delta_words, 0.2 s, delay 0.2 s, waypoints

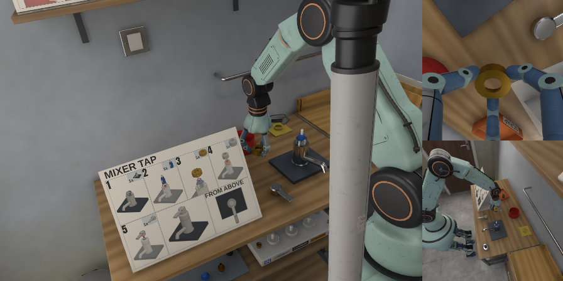R 98 659 893, -1 100 1, -59 0 -81, 41, tips 0 -28 146, 24 14 146, -25 15 146. Base. Camera 777, -6 56 83, 99 11 0

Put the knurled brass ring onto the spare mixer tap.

R right 69 up 70 away 14 ccw 19 close 15t500516494i480488491m519488491 B500500500
